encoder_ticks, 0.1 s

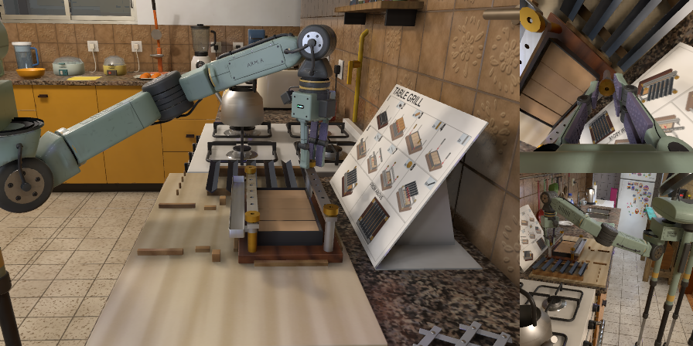R joints -31 109 77 64 -103 -110 24, 821 -29 116, -1 0 -100, 87 49 0, 23. Torso joints 579. Base. Camera 481 -860 401, 25 91 -34, 97 -26 1
1692,3290,2925,2775,881,800,2316,23,579,0,0,2048

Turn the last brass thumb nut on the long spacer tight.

1693,3281,2910,2776,897,790,2677,16,579,0,0,2048
